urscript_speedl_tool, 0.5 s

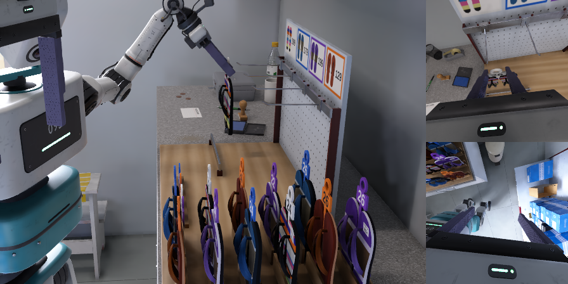R -231 227 612, 0 100 0, -28 0 -96, 128. L 53 369 1574, 65 76 6, 9 0 -100, 49. Base. Camera 1572, 0 36 93, 100 -1 0

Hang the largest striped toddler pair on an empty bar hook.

speedl(in_tool([0.000, 0.000, 0.000, 0.00, 0.00, 0.00]), a=5) # right
rq_move(0) # right
speedl(in_tool([0.008, -0.041, 0.023, -0.01, -0.01, 0.00]), a=5) # left
rq_move(166) # left
set_base([0.000, 0.000, 0.000])
